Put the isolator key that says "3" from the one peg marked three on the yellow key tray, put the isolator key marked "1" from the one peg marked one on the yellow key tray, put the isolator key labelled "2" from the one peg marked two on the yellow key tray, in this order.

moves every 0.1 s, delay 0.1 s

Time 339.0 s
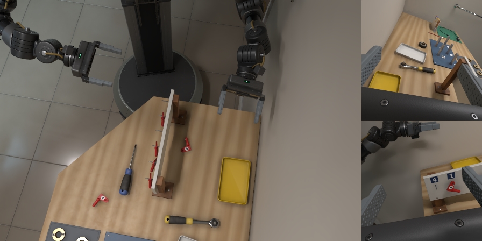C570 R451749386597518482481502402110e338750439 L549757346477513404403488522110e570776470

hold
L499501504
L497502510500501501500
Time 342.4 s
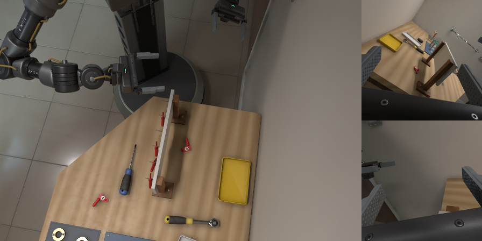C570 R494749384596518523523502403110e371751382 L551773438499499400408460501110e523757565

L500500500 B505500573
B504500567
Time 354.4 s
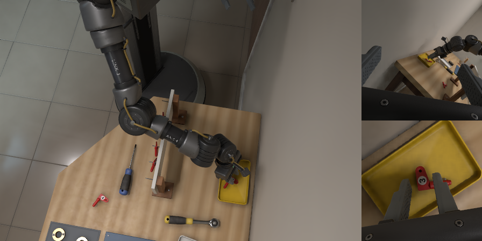C570 R552817310531591472450490414031e468747343 L561773463530498405413460473110e498757574

R473457516501498496500
R468458519501498494500
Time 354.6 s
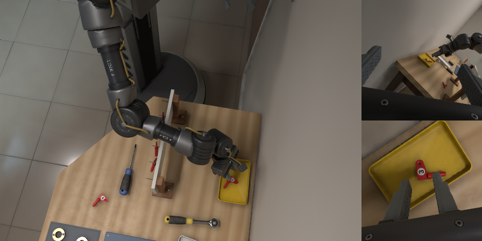C570 R547808313533590472451492413031e460747341 L561773463530498405413460473110e498757574

R466460521502498492500
R465460522503498489500
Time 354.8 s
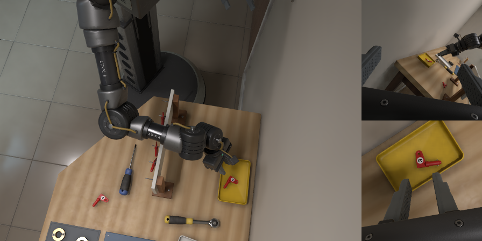C570 R542802316537589473451494413031e456747341 L561773463530498405412460473110e498757574

R464460522503498487500
R464462524503498487500e439485494
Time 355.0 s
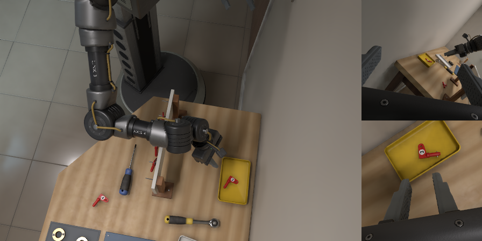C570 R535794321545586475452499412031e446746339 L561773463530498405412460473110e498757574

R463463525503498486500e435481497
R462465524504497486500e431479503
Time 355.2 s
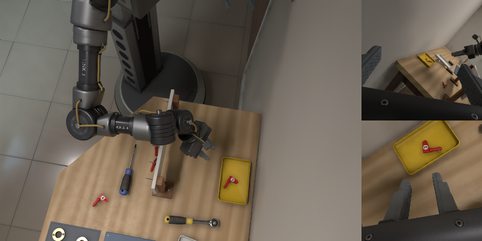C570 R526784327555580477453507412031e427742338 L561773463530498405412460473110e498757574

R461467524504497485500
R463472523504498487500
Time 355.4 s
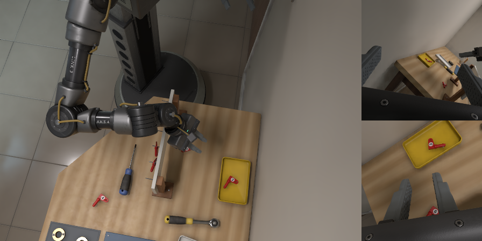C570 R520779330561576479455512411031e420740339 L561773463530498405412460473110e498757574

R466477522503498488500
R470481520503498489500e444476522
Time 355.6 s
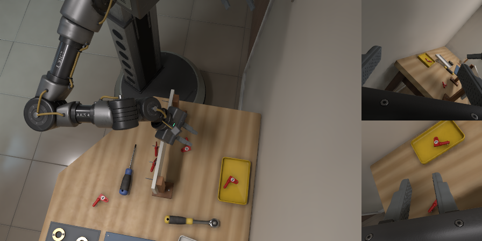C570 R510773336569570482458519411031e400731343 L561773463530498405412460473110e498757574

R471484518502498489500e449491534
R471487517502498490500e455508545
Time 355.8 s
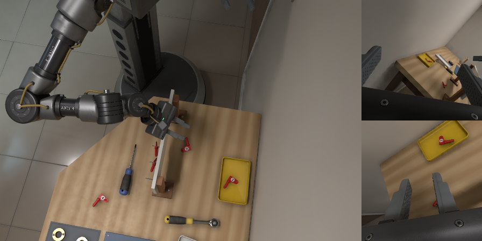C570 R505769340574565484461523411031e390728349 L561773463530498405412460473110e498757574

R467489518503498489500e458520560
R461492521503498488500e456523577
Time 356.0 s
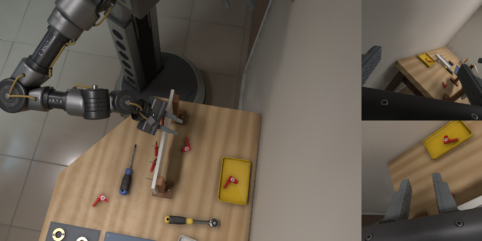C570 R498767343579560487464528411031e381732359 L561773463530498405413460473110e498757574

R454497525503499486500e457520592
R452507528504499485500e464514597
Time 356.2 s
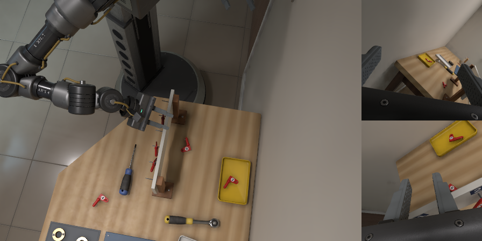C570 R489766348584552489468533411031e373736377 L561773463530498405412460473110e498757574

R456517527504498485500e476510590
R469531523504498485500e493514573
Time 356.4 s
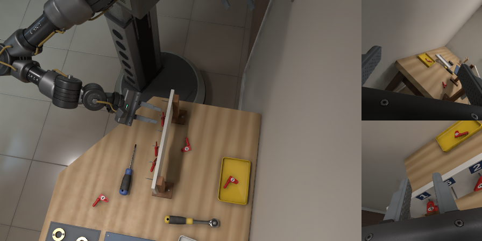C570 R482768353588546491472537412031e369737387 L561773463530498405412460473110e498757574

R483542519504499486500e505519551
R497545514504499487500e514524529
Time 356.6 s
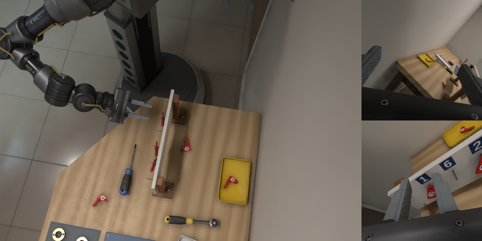C570 R476777358594534493478543413031e368741407 L561773464530498405412460473110e498757574

R505538509503498489500e517524513
R507528506502498493500e515519504
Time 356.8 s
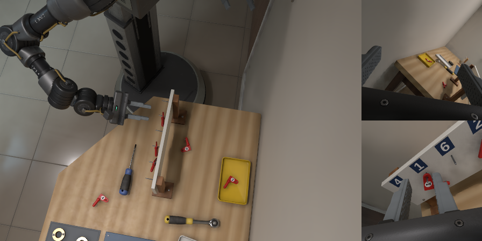C570 R477785360596527495483547413031e372746410 L561773463530498405413460473110e498757574

R506518504501499496500e510512500
R503508501501500498500
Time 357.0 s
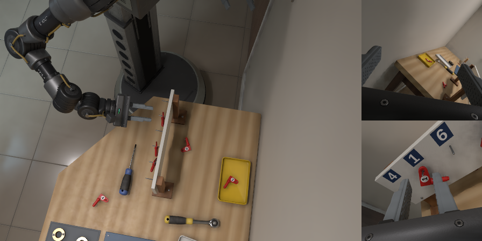C570 R478789361597523496485548414031e374749410 L561773463530499405413460473110e498757574

hold
R500500500
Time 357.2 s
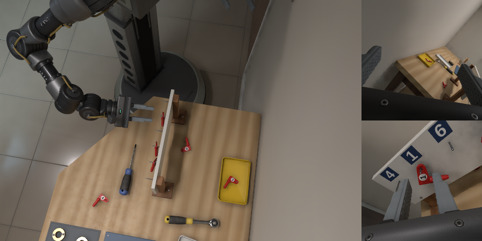C570 R479790361597522496485549414031e374750410 L561773463530498405413460473110e498757574

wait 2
R503500500
R506501500
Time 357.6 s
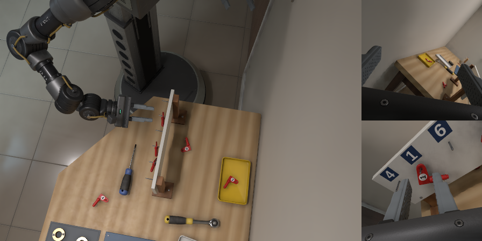C570 R479790361597523496485549414031e374750410 L561773463530498405413460473110e498757574

R512503499
R516504499499500500500
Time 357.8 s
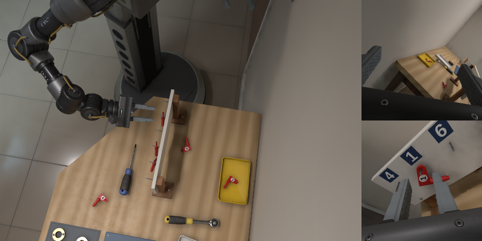C570 R481790361597523496485549414031e376751410 L561773463530498405413460473110e498757574

R518504500
R516503500
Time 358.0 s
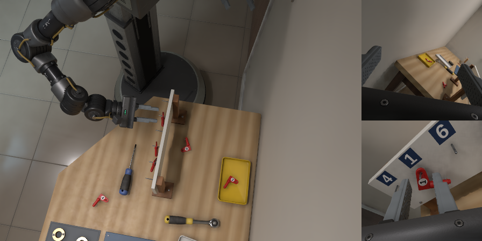C570 R485791361597522496485548413031e378754409 L561773463530498405413460473110e498757574

R513503500
R510503500
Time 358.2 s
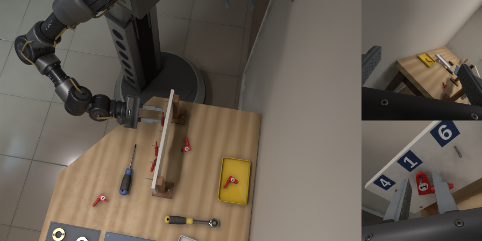C570 R487792361597522496485548413031e379755409 L561773463530498405413460473110e498757574

R507502500
hold
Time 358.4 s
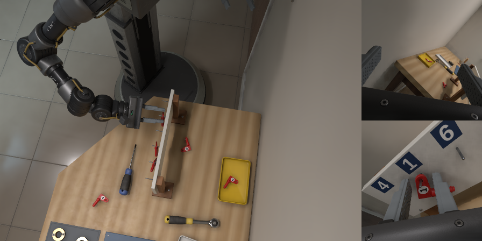C570 R489792361597522496485548413031e381756408 L561773463530498405413460473110e498757574

hold
R499500500500500500469
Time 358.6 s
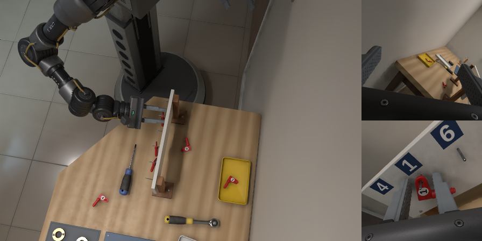C570 R489792361597523496485548414031e381756408 L561773463530498405413460473110e498757574

hold
hold
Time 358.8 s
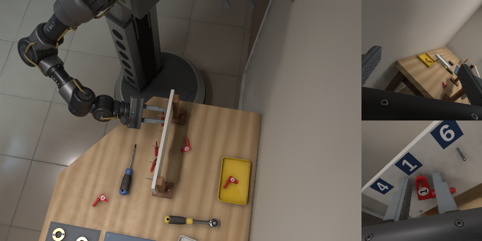C570 R489792361597522496485548413028e381756408 L561773463530498405413460473110e498757574

hold
hold
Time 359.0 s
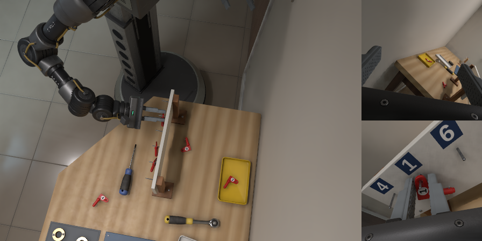C570 R489792361597522496485548413018e381756408 L561773463530498405413460473110e498757574

hold
R495499501
R489498502
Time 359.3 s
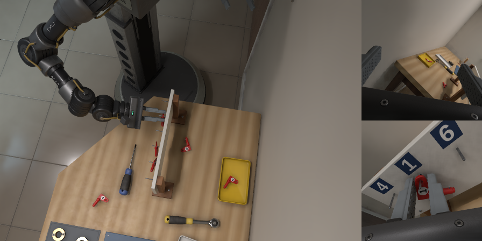C570 R489792361597523496485548413018e380756408 L561773463530498405413460473110e498757574

R483497503
R480495503500500501500
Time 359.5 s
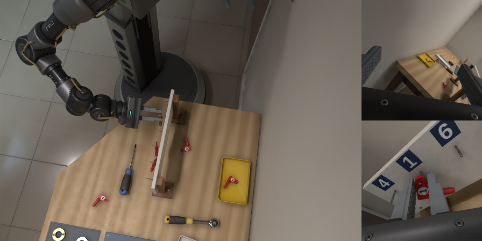C570 R485792362597523496485548414018e378754409 L561773463530498405413460473110e498757574

R477489500499502503500
R477481495498504506500
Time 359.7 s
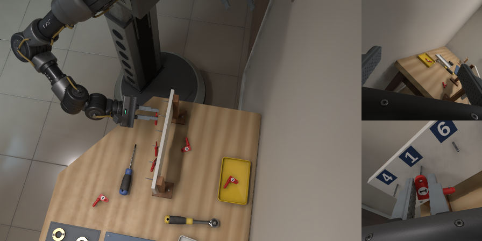C570 R481790362597525495484547413018e375750411 L561773463530498405412460473110e498757574

R482469486498505509500
R490459478498506510500
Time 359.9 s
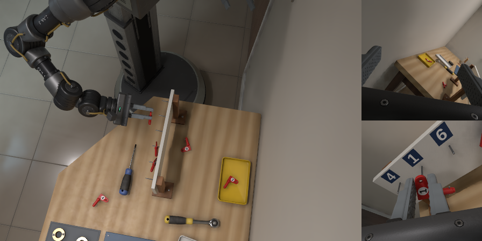C570 R476784359595530491477545414018e370745411 L561773463530498405412460473110e498757574

R499456472497506511500
R507457468497507512500
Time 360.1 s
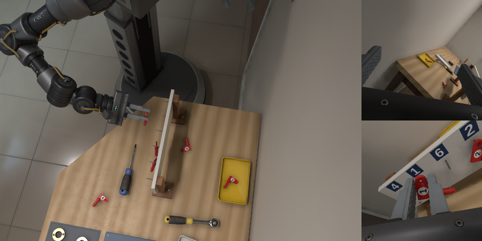C570 R476775354592538487470541414018e367740406 L561773464530498405412460473110e498757574

R517461465498507512500
R526467464498507511500
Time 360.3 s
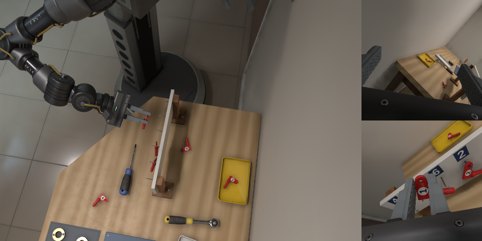C570 R478767347587545482463537415018e367737395 L561773464530498405412460473110e498757574

R536477465499507512500
R541488469499507512500
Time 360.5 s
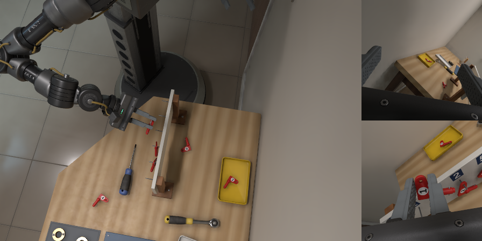C570 R485762340582552477456533417018e371733378 L561773464530498405412460473110e498757574

R540498475499506511500
R536504481499505509500
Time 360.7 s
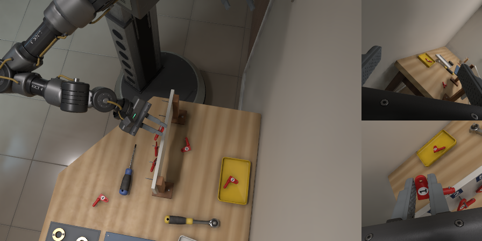C570 R494761334577558473450529418018e379729361 L561773463531499405413460473110e498757574

R532508486499504508500
R530512489500504508500
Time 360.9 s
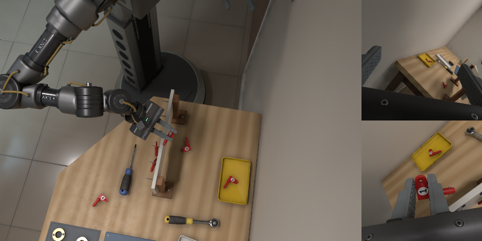C570 R501763331573562470446525420018e387726350 L561773463531499405413460473110e498757574

R528515491500504508500e547511470
R529517492501504507500e552528482
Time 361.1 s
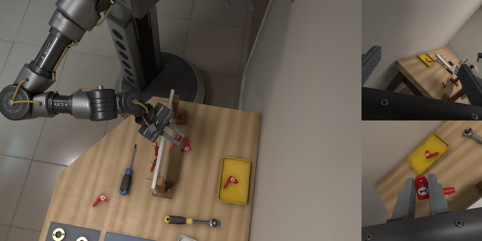C570 R506765329568566468442522422018e396727343 L561773463531499405413460473110e498757574

R534522493501505509500e563536485
R540528492501506511500e574529483
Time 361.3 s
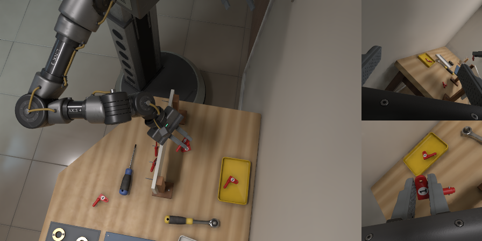C570 R511768328565569467439520423018e401730342 L561773463530499405413460473110e498757574

R544532492501506512500e578517483
R544535493501506512500e574505484
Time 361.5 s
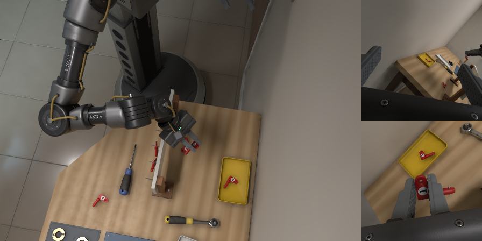C570 R519775326558574465435516426018e416737338 L561773463531498405413460473110e498757574

R541536494501506512500e570501490
R539537495501507512500e567499495
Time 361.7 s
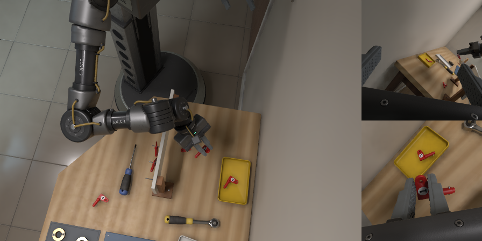C570 R530784324547580463429509430018e438739334 L561773463531499405413460473110e498757574

R537539496502507512500e564502502
R537540495502507512500
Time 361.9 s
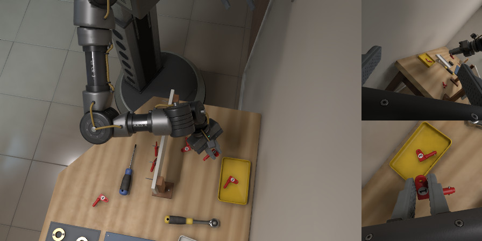C570 R536790323541583462426505433018e445739334 L561773463531499405413460473110e498757574

R537542495502507512500
R536543495503507511500
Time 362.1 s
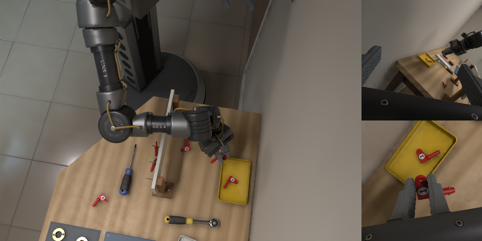C570 R546800321529587461422498437018e464741337 L561773463531498405413460473110e498757574

R532540496503506509500
R528534497502505507500
